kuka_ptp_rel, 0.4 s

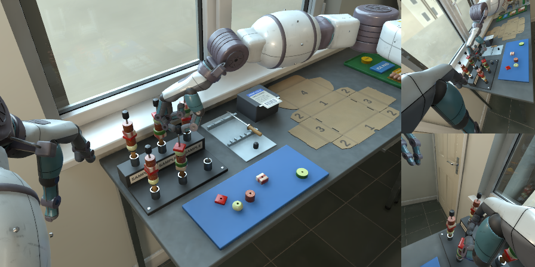R joints 115 37 -85 103 76 -53 48, 748 53 1003, -16 30 -94, 88 47 0, 4, tips 23 39 133, 27 71 136, 9 56 79. L joints 95 67 -43 99 102 -83 -27, 693 384 1117, 0 0 -100, -54 84 0, 119, tips 22 14 152, 30 -130 154, 6 -130 154. Torso joints 415. Base. Camera 207 548 1576, 53 -57 -62, -75 -66 -3

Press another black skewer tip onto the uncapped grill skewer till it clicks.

R: PTP_REL {A1 -0.66, A2 -0.15, A3 -0.20, A4 0.22, A5 -1.00, A6 0.36, A7 0.54}
R: GRIP(0.0)
